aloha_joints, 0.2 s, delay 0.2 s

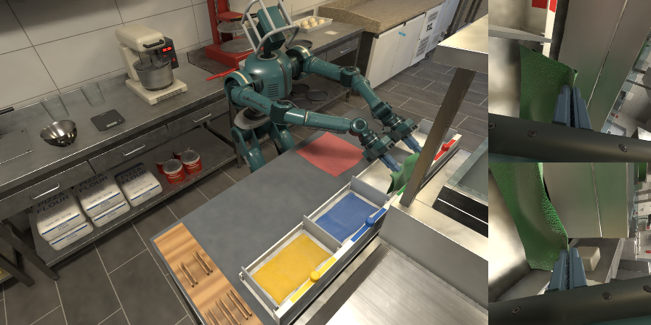R joints 93 6 -104 43 -129 41 153, 793 -84 151, 86 0 -51, 51 -1 86, 2. L joints 90 5 -97 40 -132 41 148, 796 80 149, 86 -1 -51, 51 -1 86, 2. Torso joints 355. Base. Camera 1039 -942 876, -62 44 -65, 64 76 -9
[1.565, 0.090, -1.685, 0.701, -2.305, 0.723, 2.580, 0.02, 1.618, 0.108, -1.813, 0.752, -2.243, 0.707, 2.671, 0.02, 0.355, 0.000, 0.000, 0.000]

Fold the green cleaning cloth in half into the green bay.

[1.551, 0.074, -1.685, 0.668, -2.315, 0.698, 2.582, 0.05, 1.600, 0.093, -1.814, 0.713, -2.257, 0.679, 2.676, 0.04, 0.355, 0.000, 0.000, 0.000]
